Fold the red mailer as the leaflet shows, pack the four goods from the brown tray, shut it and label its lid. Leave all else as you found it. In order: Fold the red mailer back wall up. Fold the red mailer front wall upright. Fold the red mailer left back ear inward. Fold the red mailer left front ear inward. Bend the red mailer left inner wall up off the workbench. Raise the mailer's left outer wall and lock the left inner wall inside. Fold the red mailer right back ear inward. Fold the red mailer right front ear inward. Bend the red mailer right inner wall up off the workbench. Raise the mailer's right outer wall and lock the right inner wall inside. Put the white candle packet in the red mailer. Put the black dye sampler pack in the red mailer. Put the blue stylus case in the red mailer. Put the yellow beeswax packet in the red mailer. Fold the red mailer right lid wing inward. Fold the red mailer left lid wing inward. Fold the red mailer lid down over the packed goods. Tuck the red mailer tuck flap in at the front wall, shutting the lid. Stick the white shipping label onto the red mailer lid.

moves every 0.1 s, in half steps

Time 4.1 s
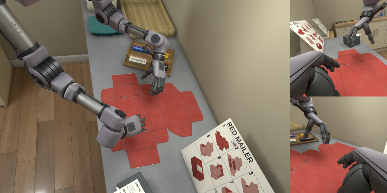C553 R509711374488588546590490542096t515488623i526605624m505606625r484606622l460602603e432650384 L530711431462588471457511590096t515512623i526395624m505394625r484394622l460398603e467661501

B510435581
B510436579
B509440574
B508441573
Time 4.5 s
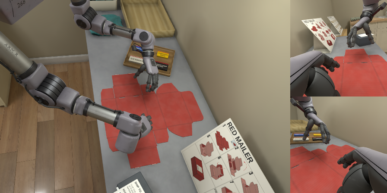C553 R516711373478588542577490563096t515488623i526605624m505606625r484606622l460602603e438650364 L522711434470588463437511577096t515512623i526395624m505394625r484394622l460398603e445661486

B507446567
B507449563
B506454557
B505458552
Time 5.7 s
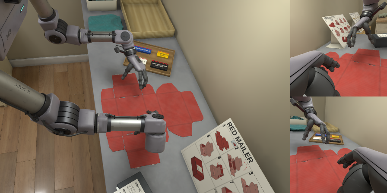C553 R526711375465588532552490585096t515488623i526605624m505606625r484606622l460602603e455650340 L511711434484588455415511551096t515512623i526395624m505394625r484394622l460398603e420661457

hold
hold
hold
R500504500 L500504500
R500518500e500518500 L500518500e500518500
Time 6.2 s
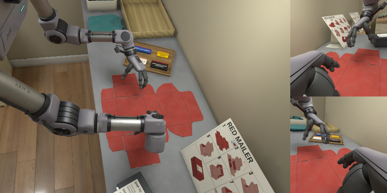C553 R526711375465588532552490585096t515488623i526605624m505606625r484606622l460602603e455650340 L511711434484588455415511551096t515512623i526395624m505394625r484394622l460398603e421661457

R500534500e500536500 L500534500e500536500
R500546500e500544500 L498546500e500544500
R500548500e502540500 L500548500e500542500
R500546500e502540500 L500548500e502542500
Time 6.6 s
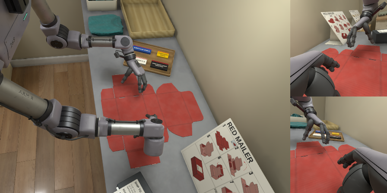C553 R526719375465588532552490585096t515488623i526605624m505606625r484606622l460602603e456658340 L511719434484588455415511551096t515512623i526395624m505394625r484394622l460398603e421669457

R500536500e498542500 L500536500e500540500
R502520500e496534500 L500520500e498532500
hold
hold
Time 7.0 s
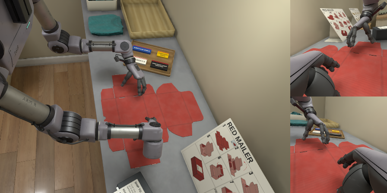C553 R526726375465588532552490585096t515488623i526605624m505606625r484606622l460602603e455665340 L511726434484588455415511551096t515512623i526395624m505394625r484394622l460398603e420676457

hold
hold
R498506500 L500504500
R498530498 L500528498
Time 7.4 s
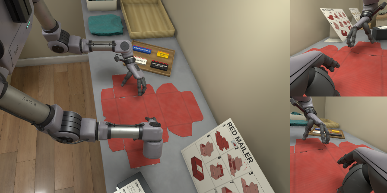C553 R526726375465588532552490585096t515488623i526605624m505606625r484606622l460602603e455665340 L511726434484588455415511551096t515512623i526395624m505394625r484394622l460398603e420675457

R496552496500498500500 L498552496
R498546496 L498548496
R500530498 L500530498
R502520500 L500520500
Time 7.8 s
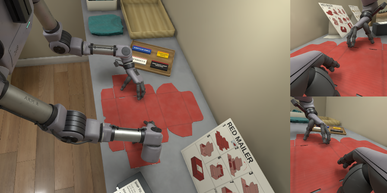C553 R525735374464588532551489585096t515488623i526605624m505606625r484606622l460602603e460662339 L511735433484588455415511551096t515512623i526395624m505394625r484394622l460398603e422675456

R500518500 L500518500
R498514500 L498514500
hold
Rt497502501 Lt498498501
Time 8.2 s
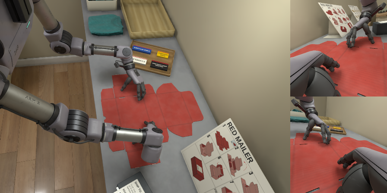C553 R526736375465588532550489586096t517486623i526605624m505606625r484605622l460602603e461661339 L511736433484588455415512552096t517514622i526395624m505394625r484395622l460398603e423675456

L494514501500498502500t497497501r500498500
Rt496503501
Rr500502500 Lt496496501
R492516497t495504501 L492518501r500497499
R488520497 L488520499t496495501
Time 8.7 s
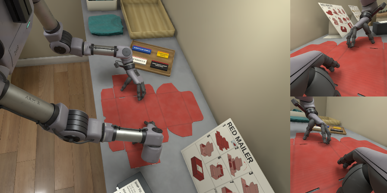C553 R526736375465588532550489586096t518486622i526605624m505606625r484605622l460602603e461661339 L511736433485588455415512552096t517515622i526395624m505394625r484395622l460398603e423675456

R473522494t494505501 L472522496t495495501r500496499
R455522490r500503500 L453522494t495494502
R439522487t494505501 L439522489r500497500
R429524488 L433522486
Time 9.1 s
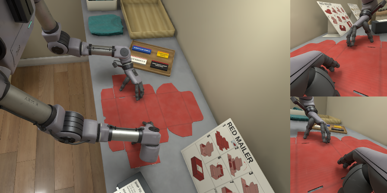C553 R523736373465589530550491586096t513491624i526605624m505606625r484609622l460602603e454666339 L508736433483589457415509552096t514509624i526395624m505394625r484391621l460398603e418676455

R427524490t498500500r500498500 L431524486r500502501
R429524490 L431524486t498501500
R429524490t500499500r500497500 L429524486r500503500
R429524488t501499500 L431524486t499503499r500504500
